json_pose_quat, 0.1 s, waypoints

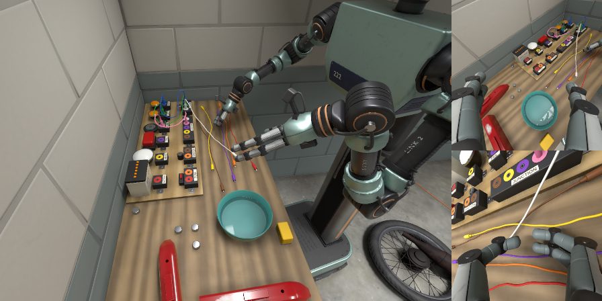R 447 -392 42, 63 20 -75, -24 -87 -43, 16, tips 0 -17 129, 12 16 130, -12 16 130. L 498 115 365, 56 -56 -61, -79 -57 -22, 126, tips 0 75 145, 12 -74 147, -12 -74 147. Base. Camera 705 480 710, -25 -69 -67, -95 32 2
{"right": {"position": [0.447, -0.392, 0.042], "rotation": [0.172, -0.916, 0.187, -0.310], "gripper": 0.016, "thumb": [0.000, -0.017, 0.129], "index": [0.012, 0.016, 0.130], "middle": [-0.012, 0.016, 0.130]}, "left": {"position": [0.498, 0.115, 0.365], "rotation": [0.109, 0.775, -0.452, 0.427], "gripper": 0.126, "thumb": [0.000, 0.075, 0.145], "index": [0.012, -0.074, 0.147], "middle": [-0.012, -0.074, 0.147]}, "base": [0.000, 0.000, 0.000]}

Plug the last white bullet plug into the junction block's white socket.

{"right": {"position": [0.448, -0.342, 0.043], "rotation": [0.133, -0.912, 0.346, -0.176], "thumb": [0.000, -0.018, 0.130], "index": [0.012, 0.016, 0.131], "middle": [-0.012, 0.017, 0.130]}, "left": {"position": [0.499, 0.115, 0.365], "rotation": [0.110, 0.775, -0.452, 0.427]}}
